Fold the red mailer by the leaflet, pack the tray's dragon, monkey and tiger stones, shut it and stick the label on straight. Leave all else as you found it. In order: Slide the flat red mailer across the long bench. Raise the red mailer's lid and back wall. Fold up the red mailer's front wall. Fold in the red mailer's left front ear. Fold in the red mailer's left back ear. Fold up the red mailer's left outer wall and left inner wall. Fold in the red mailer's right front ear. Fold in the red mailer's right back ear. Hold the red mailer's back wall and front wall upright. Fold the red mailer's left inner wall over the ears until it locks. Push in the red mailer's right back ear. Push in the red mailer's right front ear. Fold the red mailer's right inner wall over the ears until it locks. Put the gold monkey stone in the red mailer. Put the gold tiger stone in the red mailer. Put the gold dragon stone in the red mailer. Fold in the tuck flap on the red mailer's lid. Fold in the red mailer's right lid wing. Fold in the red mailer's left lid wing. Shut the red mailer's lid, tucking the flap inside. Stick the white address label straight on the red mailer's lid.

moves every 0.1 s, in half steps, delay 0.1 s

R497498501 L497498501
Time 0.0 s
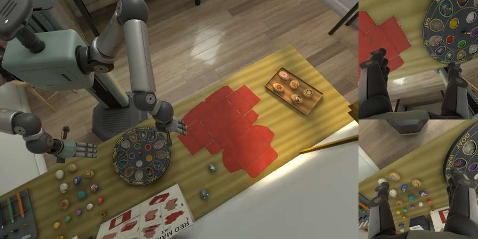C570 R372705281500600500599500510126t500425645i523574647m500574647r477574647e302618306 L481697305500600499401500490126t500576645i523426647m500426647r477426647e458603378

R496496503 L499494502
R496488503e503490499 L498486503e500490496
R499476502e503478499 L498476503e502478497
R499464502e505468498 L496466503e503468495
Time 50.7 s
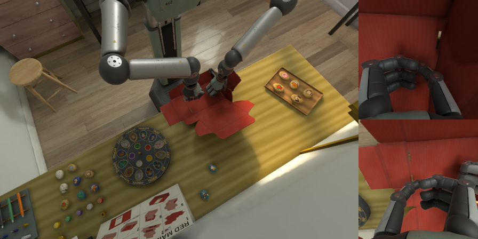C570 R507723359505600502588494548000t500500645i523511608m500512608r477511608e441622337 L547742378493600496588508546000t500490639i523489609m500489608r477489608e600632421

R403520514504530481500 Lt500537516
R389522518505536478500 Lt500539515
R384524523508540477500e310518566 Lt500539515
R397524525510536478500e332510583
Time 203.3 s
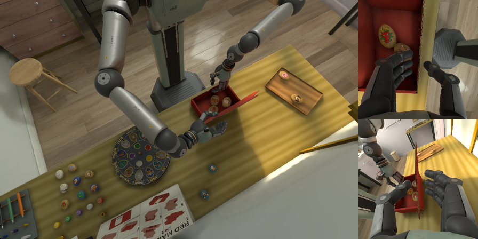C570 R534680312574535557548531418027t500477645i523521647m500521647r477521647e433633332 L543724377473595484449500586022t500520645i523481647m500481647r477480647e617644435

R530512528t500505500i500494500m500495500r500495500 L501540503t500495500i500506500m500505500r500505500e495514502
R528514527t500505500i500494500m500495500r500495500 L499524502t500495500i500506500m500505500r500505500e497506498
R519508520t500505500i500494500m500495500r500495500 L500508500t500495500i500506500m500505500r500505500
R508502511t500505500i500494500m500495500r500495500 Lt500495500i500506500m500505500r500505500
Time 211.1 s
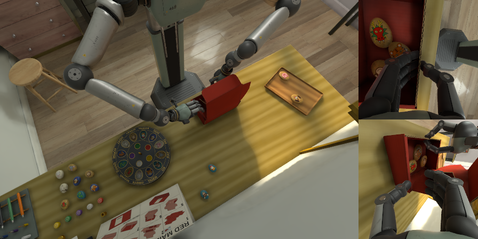C570 R515715339573557537546418535030t500475645i523523647m500523646r477519645e401638342 L543732377473595484449500586000t500509644i523495646m500495645r477495645e616648436

R568490513519498511500i500499500r500506502
R570492482523498515500r500506502
R563496462523500515500r500506502
R549502449521500512500
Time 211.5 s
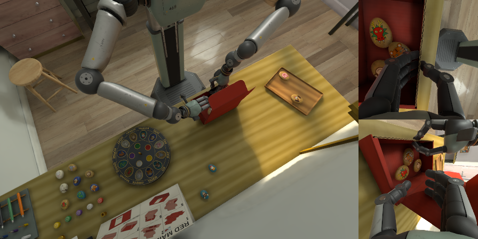C570 R528713342569557544552418525030t500475645i523523647m500523646r477522646e413641338 L543732377473595483449500586000t500509644i523495646m500495645r477495645e616648436

R533508450516500509500
R520508461508500507500
R510506478503500504500r500502500
R503500495
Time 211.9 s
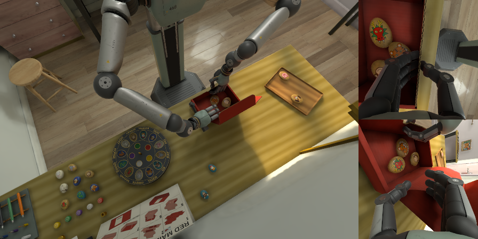C570 R536714332565556552557419515030t500475645i523523647m500523646r477525647e429641334 L543732377473595484449500586000t500509644i523495646m500495645r477495645e616648436

R493494512r500501500 Lt500483492i500510496m500508497r500508497
R477486537e460490503 L500508504t500497499i500502500m500501500r500501500
R457478552r500501500 L500504504t500501500i500499500m500499500r500499500
R433474550 L500500504
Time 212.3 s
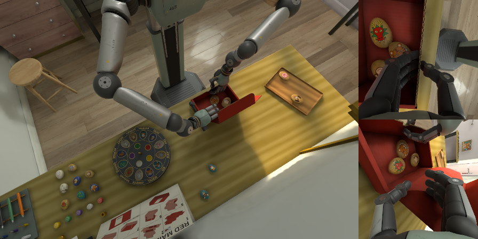C570 R533713337565556552558420515030t500475645i523523647m500523646r477525647e422639335 L543732377473595484449500586000t500510645i523495647m500494646r477494646e616648436

R416476531r500499500 L500496504t500500499i500499499m500499499r500499499
R408482506 L499490502t500500499m500499500r500499500
R417490493504502505500t500502500i500497500m500498500r500497500 L499478502t500503500i500496500m500496500r500496500
R441496499509510517500i500499500m500499500r500498500 L499454502t500509500i500488500m500491500r500491500
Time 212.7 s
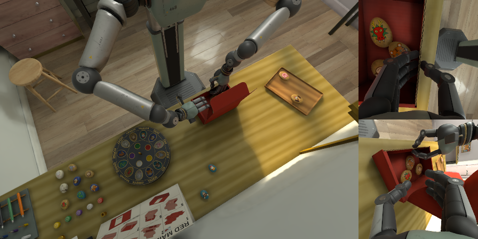C570 R518709341565556551558420515030t500475645i523523647m500523646r477524647e408637339 L543731377473595484449500586002t500512644i523493646m500492646r477492645e616648436

R472500517511520529500t500510497i500495498m500495499r500494498 L507440504500504500500t500512501i500487500m500489501r500489501
R496502537514532540500t500501500i500499500m500499500r500497500 L518436508496512503500t500508501
R510504551517540548500t500506498i500496499m500497499r500496499 L539446512489522508500t500501500i500499500m500498501r500498501
R522506556517542548500t500498502i500501501m500501501r500501501 L567466515480538512500t500502500i500498500m500497500r500497500
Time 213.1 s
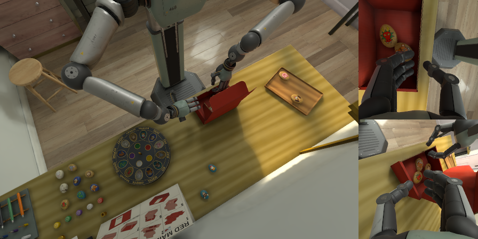C570 R509709344560565546574432498022t500481644i523520646m500520646r477520646e401634341 L544720378472595484453501588020t500521645i523481646m500483646r477483646e619642437

R531506556515546547500t500498501m500500501r500501500e540500481 L594482511472552514500t500504500i500496500m500495500r500495500e543474611
R533510555513550546500i500501501 L609496506467556514500t500504500i500496500r500495500e533474605
R535512552511552545500 L616500498463556514500
R535512547511552543500 L611506493461554513500
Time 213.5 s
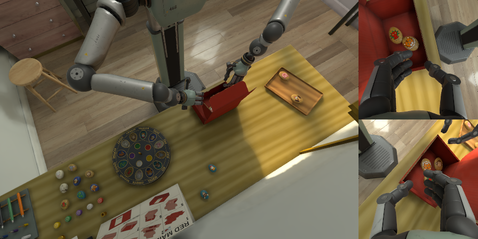C570 R516712357547581534585468459024t500479645i523520647m500520647r477520646e412635337 L566715380455586478489519598028t500524645i523478646m500478647r477478646e628635463

R535514547507556541500 L611508486456554512500
R532516545505556537500 L604510478455550511500
R527518538502554533500 L597510465451548509500
R521518528501546528500e583504491 L587510446449546508500e489502425
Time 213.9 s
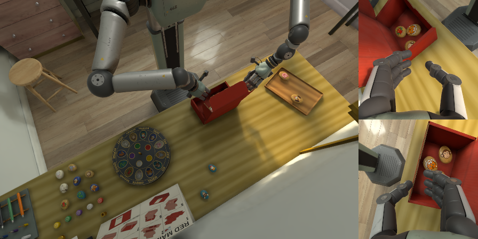C570 R522715365535591523570491429024t500479645i523520647m500520647r477520646e426638333 L587716376440575473519546587030t500525645i523477646m500477647r477477647e629635467

R511514517501534519500e560500499 L575510432452542508500e479496394
L561508428455534507500
R495502502499506502500 L544504438461526504500
L522498464475514500500
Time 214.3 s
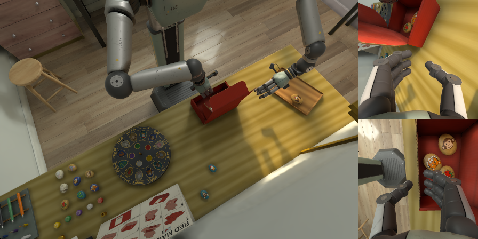C570 R526718369526595516551500414024t500479645i523520647m500520647r477520646e439638332 L606719361425559470539576552030t500525645i523477646m500477647r477477647e623636442

L508496486488506500500
R500498504 L503498499
hold
hold
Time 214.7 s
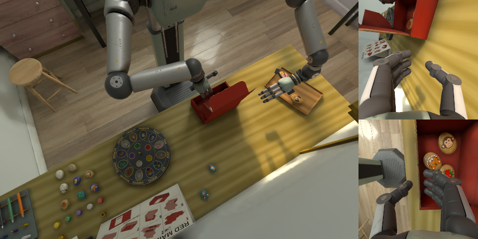C570 R526718369527595515550500414024t500479645i523520647m500520647r477520646e439638333 L608718358423556469541580543030t500525645i523477646m500477647r477477647e621636438

hold
L497498501
hold
R496500500
hold
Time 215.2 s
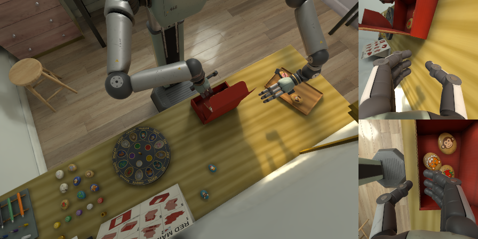C570 R526718369527595515550500414024t500479645i523520647m500520647r477520646e439638333 L608718358423556469541580544030t500525645i523477646m500477647r477477647e621636438

hold
R497498501
hold
R497500501
R497518501
R495540502502502501500t500501500i500498500m500498500
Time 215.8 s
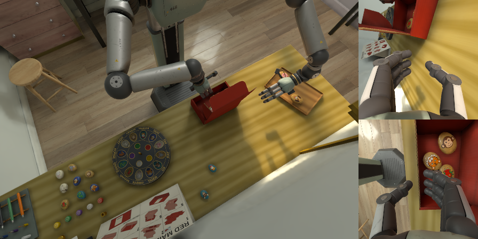C570 R525718368527595515550500414024t500479645i523520647m500520647r477520646e439638333 L608718358423556469541580544030t500525645i523477646m500477647r477477647e621636438

R495552502t500504500i500495500m500495500r500496500
R497552501i500494500m500494500
R496540503t500504500i500494499m500494499r500496500
R499522502t500504500i500494499m500494499r500496500
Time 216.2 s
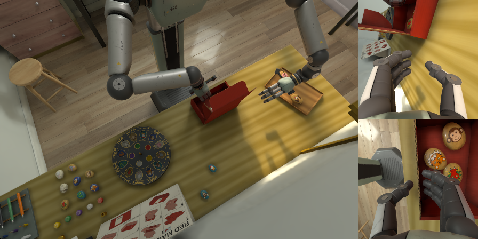C570 R525729368526595516550501413018t500481645i523516647m500516647r477518646e439644334 L608718358423556469541580544030t500525645i523477646m500477647r477477647e621636438

R499508502t500504500i500495500m500495500r500496500
Rt500504500i500496500m500496500r500496500
R497498501t500504500i500496500m500496500r500496500
Rt500504500i500495500m500495500r500496500
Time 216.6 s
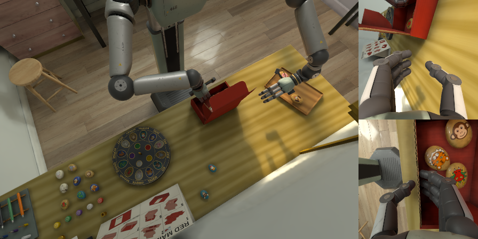C570 R525732369526595516550501413008t500485645i523511647m500511647r477514646e439646335 L608718358423556469541580544030t500525645i523477646m500477647r477477647e621636438

Rt500504500i500499500m500495500r500496500
Rt500504500i500501500m500501500r500495500
Rt500504500m500501499r500495500
Rt500499500r500495500
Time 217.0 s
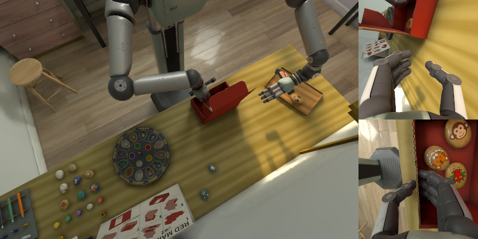C570 R525732369526595516550501413001t500489645i523509647m500508647r477509646e438646335 L608718358423556469541580544030t500525645i523477646m500477647r477477647e621636438

Rt500507497i500495498m500494498r500497498
Rt500517491i500489495m500488496r500491495
Rt500526484i500484493m500484493r500486492
Rt500525484m500485493
L495498502498500499500
